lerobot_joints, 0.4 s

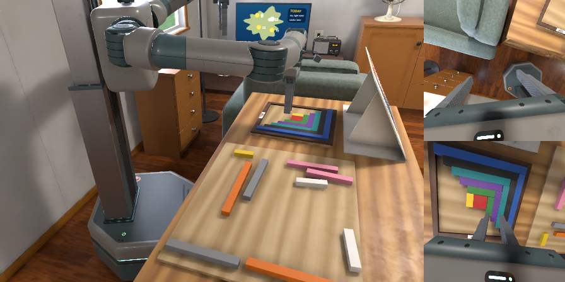R joints 87 26 -90 92 -94 96 90, 631 -138 84, -4 -12 -99, -41 -90 13, 30. L joints 107 68 -79 125 112 -108 62, 433 360 293, 0 0 -100, 0 -100 0, 128. Torso joints 582. Base. Camera 275 -1203 595, 5 86 -51, 100 -7 -3
{"right_j1.pos": 86.8, "right_j2.pos": 26.2, "right_j3.pos": -90.4, "right_j4.pos": 91.6, "right_j5.pos": -94.0, "right_j6.pos": 95.6, "right_j7.pos": 89.8, "right_grip.pos": 24, "left_j1.pos": 107.0, "left_j2.pos": 67.8, "left_j3.pos": -78.6, "left_j4.pos": 125.4, "left_j5.pos": 111.6, "left_j6.pos": -107.7, "left_j7.pos": 61.7, "left_grip.pos": 100, "t1.pos": 582.2, "forward.pos": 0.0, "left.pos": 0.0, "turn_left.pos": 0.0}

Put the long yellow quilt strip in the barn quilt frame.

{"right_j1.pos": 85.7, "right_j2.pos": 45.1, "right_j3.pos": -89.0, "right_j4.pos": 115.1, "right_j5.pos": -94.0, "right_j6.pos": 90.5, "right_j7.pos": 93.0, "right_grip.pos": 24, "left_j1.pos": 107.1, "left_j2.pos": 67.7, "left_j3.pos": -78.6, "left_j4.pos": 125.2, "left_j5.pos": 111.7, "left_j6.pos": -107.9, "left_j7.pos": 61.7, "left_grip.pos": 100, "t1.pos": 580.5, "forward.pos": 0.0, "left.pos": 0.0, "turn_left.pos": 0.0}
